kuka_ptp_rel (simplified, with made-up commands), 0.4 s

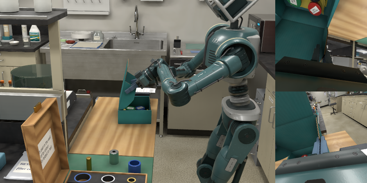R joints 35 31 -63 119 -25 -76 73, 527 -103 170, 97 -1 -25, -2 -100 -1, 2. L joints 64 31 -76 114 19 -88 78, 540 85 178, 78 1 -62, -3 100 -2, 11. Torso joints 471. Base. Camera 373 1769 760, 7 -94 -33, -100 -7 1

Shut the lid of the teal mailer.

R: PTP_REL {A1 -4.69, A2 -1.72, A3 -5.48, A4 -4.65, A5 -20.76, A6 -0.13, A7 11.49}
R: GRIP(0.0)
L: PTP_REL {A1 -4.77, A2 -0.29, A3 -5.99, A4 3.26, A5 -18.04, A6 -1.97, A7 9.00}
L: GRIP(10.8)
